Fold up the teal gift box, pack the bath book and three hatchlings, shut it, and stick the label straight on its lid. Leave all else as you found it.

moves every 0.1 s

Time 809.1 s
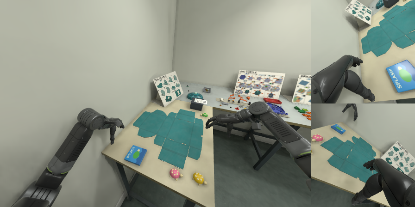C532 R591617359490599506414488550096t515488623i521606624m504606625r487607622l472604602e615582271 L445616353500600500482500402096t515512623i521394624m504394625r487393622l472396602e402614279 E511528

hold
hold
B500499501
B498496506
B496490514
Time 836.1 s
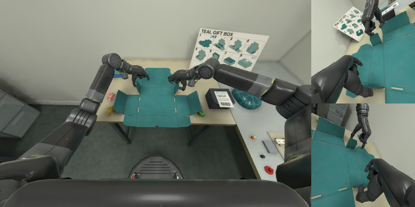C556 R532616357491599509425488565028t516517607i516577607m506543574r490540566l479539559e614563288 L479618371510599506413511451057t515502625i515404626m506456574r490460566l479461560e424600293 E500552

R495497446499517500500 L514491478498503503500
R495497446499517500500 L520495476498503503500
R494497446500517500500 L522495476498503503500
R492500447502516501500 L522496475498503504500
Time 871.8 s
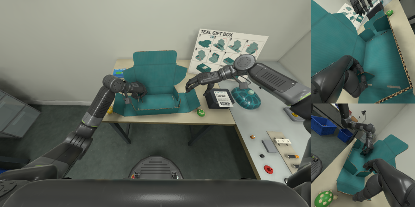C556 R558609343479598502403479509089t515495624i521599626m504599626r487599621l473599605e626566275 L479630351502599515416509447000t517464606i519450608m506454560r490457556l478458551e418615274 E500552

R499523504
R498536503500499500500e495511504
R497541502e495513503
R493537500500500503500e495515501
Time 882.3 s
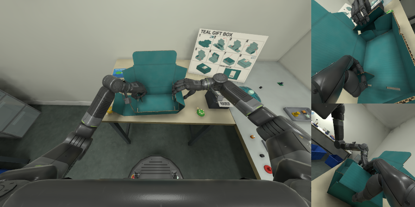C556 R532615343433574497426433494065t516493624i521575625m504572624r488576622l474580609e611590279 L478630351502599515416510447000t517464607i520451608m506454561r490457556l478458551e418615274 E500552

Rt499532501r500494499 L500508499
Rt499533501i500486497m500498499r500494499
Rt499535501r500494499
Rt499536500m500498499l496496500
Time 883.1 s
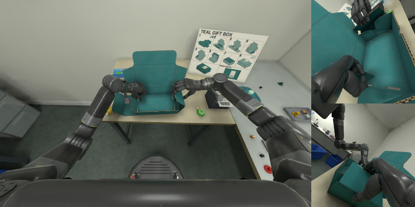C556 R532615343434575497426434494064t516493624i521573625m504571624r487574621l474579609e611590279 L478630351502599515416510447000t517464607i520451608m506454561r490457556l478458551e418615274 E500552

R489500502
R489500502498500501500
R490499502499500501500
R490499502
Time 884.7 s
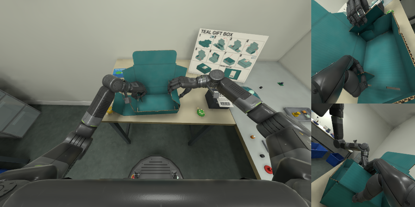C556 R526612342437577497423437495063t515493624i521572624m504569623r488573621l473579609e611588282 L478630351502599514416510447000t517464606i520451607m506454560r490457556l478458551e418615274 E500552

Rl494494500
Rt500537500
R497502499499500497500t500519502i500494499r500498500l498497500
R495506496499501490500t500499500i500500501r500501500l500500501
R497510492499504485500i500501500m500501500l500501500
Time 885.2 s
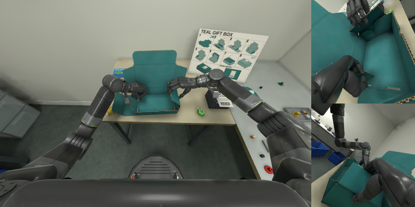C556 R525613341442581497419442495065t514491623i520573625m504568623r488573621l474580609e611586282 L478630351502599514416510447000t517464607i520451607m506454560r490457556l478458551e418615274 E500552

R502513489499508485500t501499500i500501500m500502500r500502500l500502500
R507514487499512487500t501500500i500502499m500503500r500502500l499502500
R508513487499515488500t501500500i500503500m500504500r500503500l498502500 Lt503482488i504515488
R508510487499517490500t501499500i500509500m500510501r500509500l498507500
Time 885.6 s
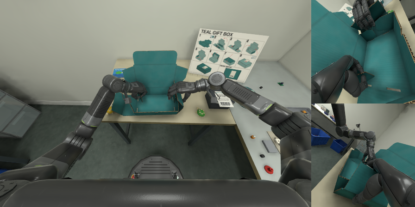C556 R528619337460591503409460509070t514489623i520575624m504572623r488576621l473582609e619581277 L479630351502599515416510447000t517464607i519451607m506454560r490457556l478458551e418615274 E500552

R505507487499518494500i500514501m500516502r500514500l500508500e519483482
R503504487500519498500t501501501i501513501m500517502r500514500l500507499e518484482
R501502486500519500500t502503501l501503499
R500502485500518500500t502509503i500499500m500498500r500502500l500499500
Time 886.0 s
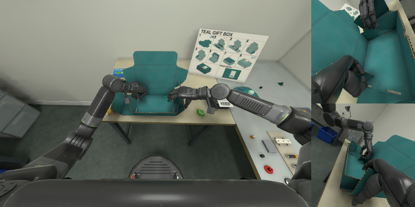C556 R530621332467593513412464533089t514486622i521590626m504590625r488591621l473592608e626574270 L479630351502599515416510447000t517464606i519451608m506454560r490457556l478458551e418615274 E500552

R498501484499518500500t501517504i500492500m500493500r500494500l500497501
R495501484499517500500t501528504i500486499m500490499r500490500l500496501
R493502484499518501500t502536502i500484499m500491499l500496501e500519484
R491502488499519501500t502523501i500492499m500495499e495530485
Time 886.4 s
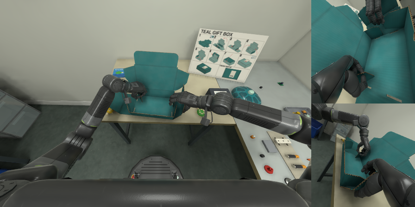C556 R529621325471593521423464553054t514509627i521576625m504580625r488583621l473588609e629575264 L478630351502599515416510447000t517464606i519451608m506454560r490457556l479458551e418615274 E500552

R488502496499520500500t501510499i500497500m500496500r500495500
R486503505499520500500t501500498i500503500m500499500r500495500
R490504515499516501500t501496499i500505501m500501501r500496500l499499500
R495506520498512501500t502495500i500505501
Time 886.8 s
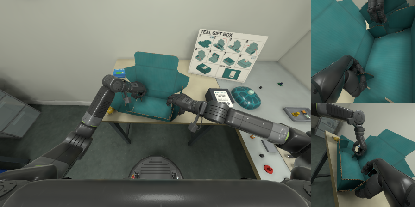C556 R524619324475593527434463565056t513506625i521576625m504577625r488578621l475589608e625586264 L478630352502599515416510447000t516464606i519450608m506454561r490457556l478458551e418615275 E500552

R500508525t503498500i500504500m500502500
R501509524t503501501i500503500m500502500l498496501
R503511519t504503501i500503500
hold
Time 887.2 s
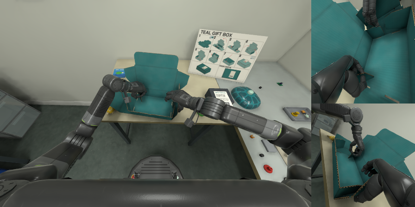C556 R523618330476592530434462565070t511495623i521581625m504580625r488577621l475591607e622587268 L478630353502599514416510447000t516464606i519450608m506454561r490457556l478458551e419615276 E500552

Rt504505501m500501500l497494502
Ri500501500
hold
R507513505494503502500t503514502i500496500m500498500l497494502
R511513497494496502500t504527502i500489499m500494499l497493502
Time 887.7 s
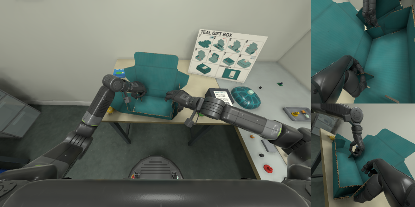C556 R524619329476592530433462564070t512496624i521581625m504580625r488577621l475590607e623586267 L478630352503599514416510447000t516464606i519450608m506454561r490457556l478458551e419615276 E500552

R514512495494490502500t504539499i499483498m500491499l498493502
R514509496494487502500t504537498m500493499
R512507498496486502500t504534494i500488497m500491498r500497500l499496501
R510504501497486502500t503531490i500485496m500485498r500491500
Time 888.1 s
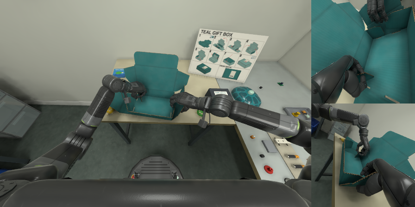C556 R529621325472593521421464551027t515525625i520563623m504570624r488576621l473584609e629575264 L478630352503599514416510447000t516464606i519450608m506454561r490457556l478458551e418615274 E500552

R509503505498486502500t502519493i500489498m500486499r500486500
R507503509499485503500t501503499i500492500r500484500
R505503512499484503500t499492503i500494500m500495500l501501500
R503501515499483504500t498490502i500496499m500499500
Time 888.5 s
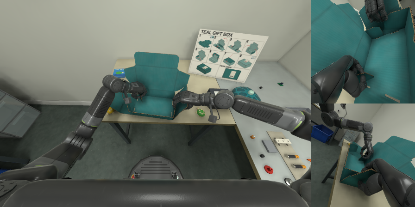C556 R532621327465593515414462533015t516530623i521562625m504559624r488559622l472583610e629571267 L479630351503599514416510447000t516464606i519450608m506454561r490457556l478458551e419615274 E500552

R501500517500482505500t498493501i499497499m500503501
R499499519501481505500t499500500i500496500m500497501r500496500l500501500
R497498520501482504500t500502500i500498501m500496501r500496500
R495499521500485503500t500502500i500511501m500511500r500513500l500489500
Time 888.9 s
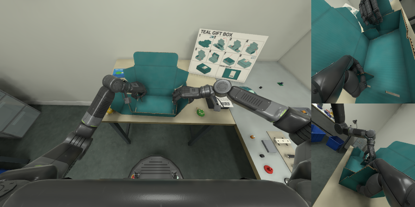C556 R532620333458590506410457511021t515521624i521558625m504557625r488554622l473585610e623578273 L478630351503599514416510447000t516464606i519450608m506454561r490457556l478458551e418615274 E500552

R495500522499487502500t500501501i500514501m500512500r500514500l500490500
R495501517499490501500i500511500m500512500
Rt499502500r500507500
hold
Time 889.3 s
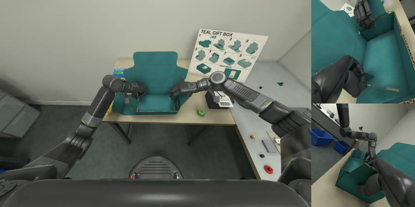C556 R531620339457590501410457500036t515520625i521572625m504571625r488569622l473575610e617580279 L479630351503599514416510447000t516464606i519450608m506454561r490457556l478458551e418615274 E500552

Rt499503499
R499500501500500500500t499504499 L499500500500500500500t506482489i504515487
hold
hold
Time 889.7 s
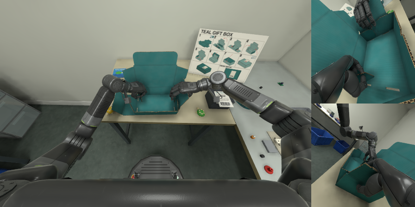C556 R531620339457590502410457500035t515521624i521572625m504572625r488572622l473575610e617580279 L478630351502599515416510447000t516464607i519450608m506454561r490457556l478458551e418615274 E500552

hold
hold
R497500498498500501500 L499507499498500499500
R495500498498500502500 L499512498497500499500
R495500505498496502500 L498513498
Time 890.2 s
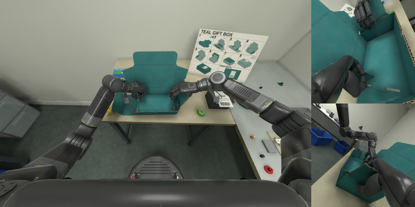C556 R531620339457590501410457501036t514521624i521572625m504572625r488572622l473575610e617580279 L478630351503599514416510447000t516464606i519450608m506454561r490457556l478458551e418615274 E500552

R495500513499493501500t501504500 L498512498497500500500
R496500513499494501500 Lt504482489
hold
hold
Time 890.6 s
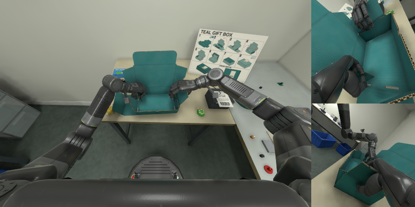C556 R530620342456590498410456495036t516520625i521572625m504572625r488572622l473575610e613581283 L478630351503599514416510447000t516464606i519450608m506454560r490457556l478458551e418615274 E500552

hold
R504500502t499506499
R511499502
R518496503
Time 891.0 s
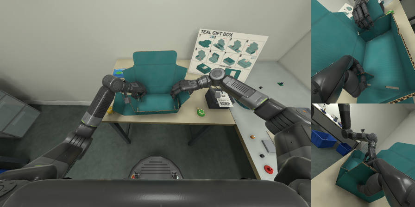C556 R534620342456590497410456495034t515523624i521572625m504572625r488572622l473575610e614581283 L478630351503599514416510447000t516464606i519450608m506454560r490457556l478458551e418615274 E500552

R520493503499500500500
R523489503
R525486502500500499500
R527482503500500499500t499500500e510487495
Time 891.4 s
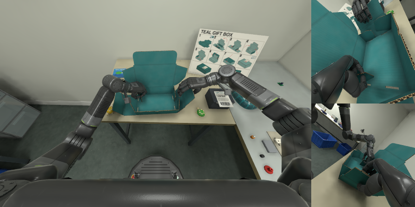C556 R544615343457590498410457495031t515525624i521572625m504572625r488572622l473575610e617579280 L478630351503599514416510447000t516464606i519450608m506454560r490457556l478458551e418615274 E500552

R527480503500500499500t500499500e510485495
R527479503t500497500e509486495
R526477502500500499500
R527476502500500498500
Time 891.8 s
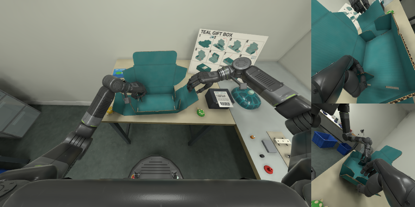C556 R555606344458591498409458495034t514523624i521572625m504572625r488572622l473575610e621573278 L478630351503599514416510447000t516464606i519450608m506454560r490457556l478458551e418615274 E500552

R525477502
R516485502
hold
hold
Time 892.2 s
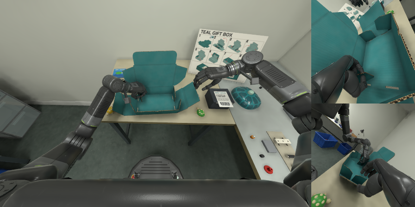C556 R561601344458591498409458495034t514522624i521572625m504572625r488572622l473575610e623570277 L478630351503599514416510447000t516464606i519450608m506454560r490457556l478458551e418615274 E500552

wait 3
R498500501
hold
hold
R499500501
hold
hold
R513506504500499500500
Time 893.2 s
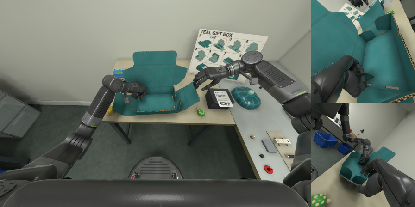C556 R561602344459591498409459495034t514522624i521572625m504572625r488572622l473575610e623570277 L478630351503599514416510447000t516464606i519450608m506454560r490457556l478458551e418615274 E500552

R526513507
R527521507499499499500
R518525505499499498500
R506528503500499497500e496506503
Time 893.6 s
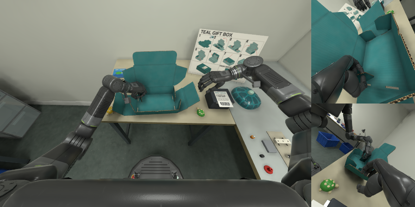C556 R571611347460591496409459494034t514522624i521572625m504572625r488572622l473575610e621573278 L478630351503599514416510447000t516464606i519451608m506454560r490457556l478458551e418615274 E500552

R497528501e497506502
R487519500500500501500
R481509500500500504500
R477501500500500506500
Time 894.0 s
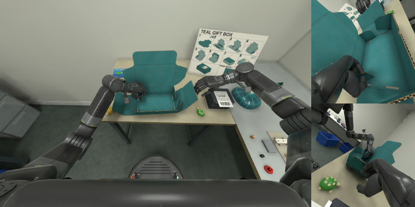C556 R566617346457590496410457494034t514522624i521572625m504572625r488572622l473575610e620575279 L478630351503599514416510447000t516464606i519451608m506454560r490457556l478458551e418615274 E500552

R477499499499500507500
R477498499499500508500
R477497499499500509500
R478496499500500509500m501500500
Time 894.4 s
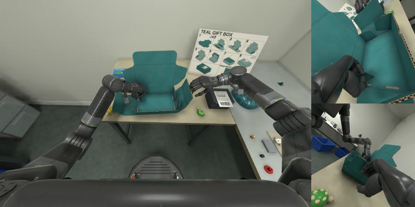C556 R556616346447585495416447494034t514522624i521572625m504572625r488572622l473575610e618579279 L478630351503599514416510447000t516464606i519451608m506454560r490457556l478458551e418615274 E500552

R478496499500500510500
R479496500499500510500
R480497500499501509500
R480497500499501508500
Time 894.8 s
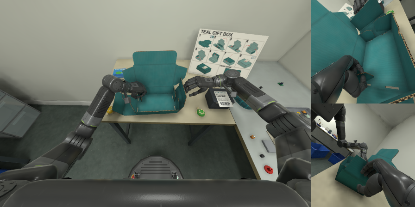C556 R548615345436577495424436495034t514523624i521572625m505571625r488572622l473575610e615584279 L478630351503599514416510447000t516464606i519451608m506454560r490457556l478458551e418615274 E500552

R480498499500500507500
R480497499500500507500m499501500
R479498499500500505500m499501501e490515500
R480500499500500503500e489516500
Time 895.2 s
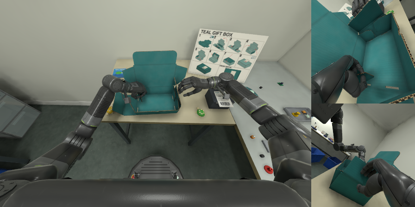C556 R539614345430571495429430495034t514523624i521571625m504572626r488572622l473575610e612589280 L478630351503599514416510447000t516464606i519451608m506454560r490457556l478458551e418615274 E500552

R481501499e491512501
R482503500
R483503500500500498500m500500499
R485505500500500496500
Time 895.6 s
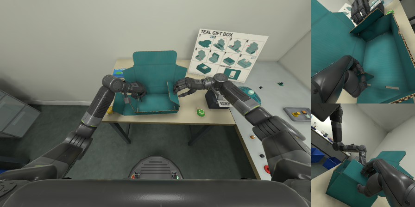C556 R533615344430572495429430495033t514523624i521572625m504570625r488572622l473575610e609592280 L478630351503599514416510447000t516464606i519451608m506454560r490457556l478458551e418615274 E500552

R487505501500500496500m500502500
R491504501500500497500
hold
Rm500502501
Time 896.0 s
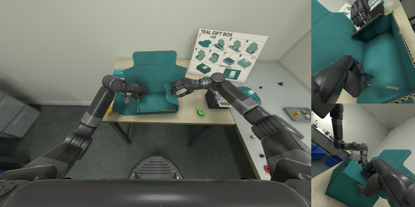C556 R531616344433574495426433495034t515522624i521572625m504571624r488572622l473575610e608592281 L478630351503599514416510447000t516464606i519451608m506454560r490457556l478458551e418615274 E500552

hold
Rt501500501m500503502
R496503498500500496500t501493501i500506500m501510502r500506500l500506500
R495505495500500488500t501486500i500512500m501516501r500512500l501509500
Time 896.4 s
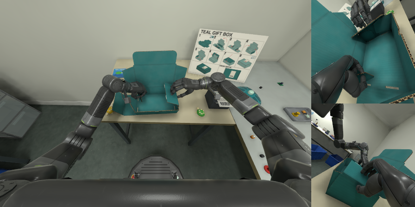C556 R530616344436577496424436495044t515517625i521575625m504577626r488576622l473578610e609591281 L478630351503599514416510447000t516464606i519451608m506454560r490457556l478458551e418615274 E500552

R495506491500502483500t501479499i500516500m501521499r500516500l500515499
R496505490500506482500t500484499i500514500m500521498r500514500l500513498
R495506487500511484500t499493500m500517498
R494506487499514486500t499500500i500504500m500504500l500503499e520482488
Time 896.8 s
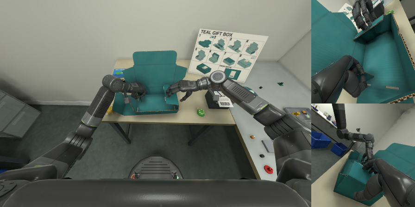C556 R530618340455589501411455504082t515500624i520593625m505601624r488592622l473593608e615586279 L478630351503599514416510447000t516464606i519451608m506454560r490457556l478458551e418615274 E500552

R494508485499516489500m499494501
R496509485499517491500m499491501
R497511484499518494500i502498501
R498511484498519496500i503496501m501491501
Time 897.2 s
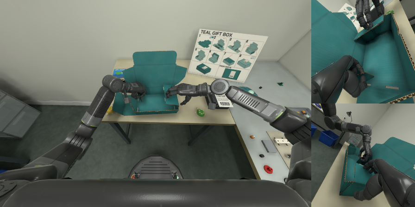C556 R529618335463592512412461528082t515502624i519597625m503600624r488592622l473594608e623579273 L478630352503599514416510447000t516464606i519451608m506454560r490457556l478458551e418615274 E500552

R499512482498518497500i503494501m501489501
R498512481497517497500m502487501
R497512480497516497500i503491501m502485501
R495511480497516496500i503490502m502484501e501516485
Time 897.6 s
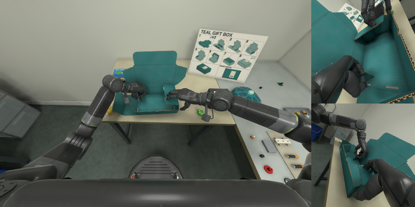C556 R529619329466592521423460549082t515502624i520597624m502599624r488592622l473594608e628576266 L478630352503599514416510447000t516464606i519451608m506454560r490457556l478458551e418615274 E500552

R493511483497517496500i503489502m503483501e495529485
R489512490496519496500i502488502m503482501
R486512497496518497500i502488501m503482500
R488512506496513497500i502489501m502483500
